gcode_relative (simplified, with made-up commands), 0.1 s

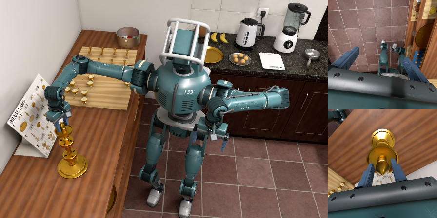R 436 -462 322, 0 0 -100, 99 -14 0, 42. L 382 228 443, 0 0 -100, 0 -100 0, 110. Base. Camera 1236 303 1407, -69 -23 -68, -35 94 4

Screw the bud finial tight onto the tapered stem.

T1 G91 G1 X0.3 Y0.0 Z-0.4 A-0.4 B0.0 C9.7 S22.7
